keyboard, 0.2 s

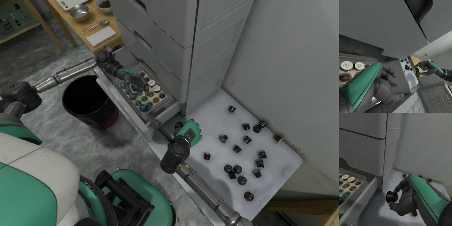R 28 662 254, -22 90 38, 79 -7 61, 13, tips 15 27 124, 15 65 125, 7 45 63, -10 43 56, -22 41 51. L -144 667 408, 31 17 -93, -89 -28 -35, 30, tips 15 -16 125, 15 -78 125, 6 -44 74, -10 -40 66, -21 -39 59. Base. Camera 850, -2 90 43, 100 3 0

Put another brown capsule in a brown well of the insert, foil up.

R> a21 r17 w14 i6 q1 j3 x13 L> a1 r15 s3 k6 q5 j2 z2
